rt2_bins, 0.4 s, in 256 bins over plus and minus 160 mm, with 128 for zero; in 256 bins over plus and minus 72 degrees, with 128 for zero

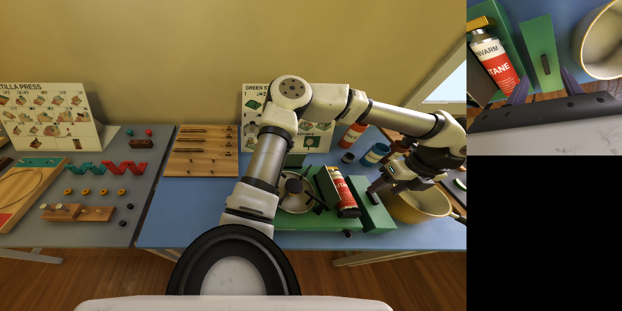R 477 -468 129, 0 0 -100, -4 -100 0, 62. Base. Head 0 50. Camera 247 0 567, 64 0 -77, 0 -100 0

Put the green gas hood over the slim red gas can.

0 128 127 123 128 128 130 112 128 128 128 128 128
